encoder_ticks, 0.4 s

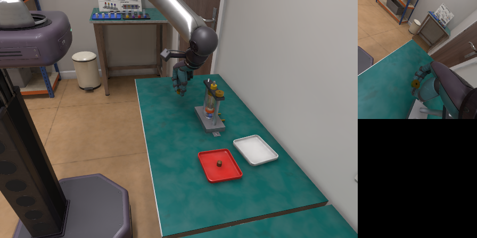R joints -30 86 -64 91 -80 -98 20, 494 12 93, 0 -1 -100, -14 99 -1, 19, tips 15 29 124, 23 63 125, 6 63 125, -10 43 56, -22 41 51. Torso joints 819. Base. Camera 306 -677 485, 21 78 -59, 97 -23 5
1711,3030,1323,3084,1137,935,2276,19,15,29,124,23,63,125,6,63,125,-10,43,56,-22,41,51,819,0,0,2048

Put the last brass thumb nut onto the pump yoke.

1724,2997,1339,2848,738,883,1898,4,16,46,119,22,55,122,6,54,121,-10,42,56,-21,40,52,820,0,0,2048
